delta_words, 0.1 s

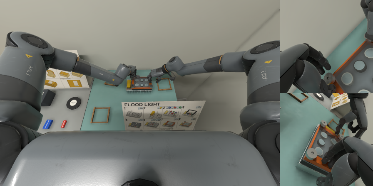R 111 611 435, -1 100 2, -99 -2 16, 31, tips 17 23 123, 26 70 125, 6 71 124, -13 40 67. L -54 605 483, 2 100 6, -22 7 -97, 34, tips 17 -22 123, 26 -72 125, 6 -72 124, -13 -40 67. Base. Head 0 62. Camera 694, 0 88 47, 100 0 0

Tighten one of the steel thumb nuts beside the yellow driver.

R right 1 down 11 tipright 1 open 6i501511501m500500500r500500500 L down 3 away 2 ccw 26 tipleft 1 open 1t500501500i500500500m500501500r500500500 B500500500 E500500
